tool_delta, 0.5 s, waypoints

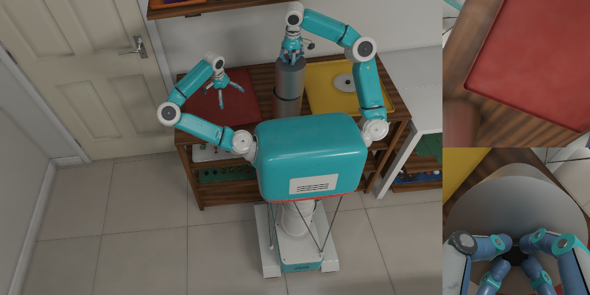R 202 912 1111, 1 100 0, -100 1 -6, 16, tips 0 -14 121, 13 0 120, 0 15 121, -16 0 121. L -102 1060 1099, 10 99 12, -99 8 11, 126, tips 0 90 112, 89 0 112, 0 -90 112, -90 0 112. Base. Camera 1267, -9 80 59, 99 11 0

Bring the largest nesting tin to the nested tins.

R497503536498496500485t500528478i465499469m500462465r539499464 L500500500t500500499i501500500m500500500r500500499 B500500500
